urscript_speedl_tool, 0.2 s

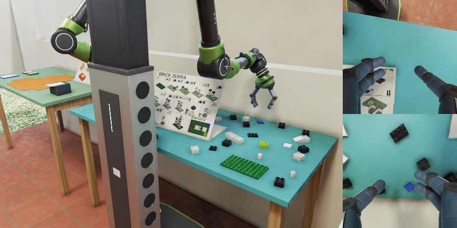R 440 445 1288, -1 100 0, -82 0 57, 50, tips 0 -34 145, 12 33 147, -12 33 147. L -221 444 1374, -1 100 0, -78 0 63, 50, tips 0 34 145, 12 -33 146, -12 -33 146. Base. Camera 581, -1 35 94, 100 2 0

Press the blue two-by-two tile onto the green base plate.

speedl(in_tool([-0.007, 0.004, -0.011, 0.00, 0.01, -0.04]), a=5) # right
rq_move(156) # right
set_thumb([0.000, 0.008, 0.000]) # right
set_index([0.000, -0.007, -0.001]) # right
set_middle([0.000, -0.007, -0.001]) # right
speedl(in_tool([0.000, 0.000, 0.000, 0.00, 0.00, 0.00]), a=5) # left
rq_move(155) # left
set_thumb([0.000, 0.000, 0.000]) # left
set_index([0.000, 0.000, 0.000]) # left
set_middle([0.000, 0.000, 0.000]) # left
set_base([0.000, 0.000, 0.00])
